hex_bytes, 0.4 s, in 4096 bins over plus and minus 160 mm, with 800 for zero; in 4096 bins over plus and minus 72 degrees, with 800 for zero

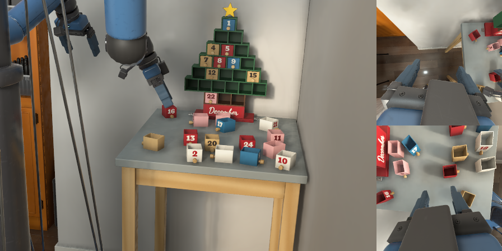R -51 373 1457, 46 89 4, 8 0 -100, 56. L -336 246 1578, 19 87 46, 92 0 -38, 94. Base. Camera 1259, 1 30 95, 100 -4 0

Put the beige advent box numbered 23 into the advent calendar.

46DB1589D6AA816A86669800800800800800800000800800800
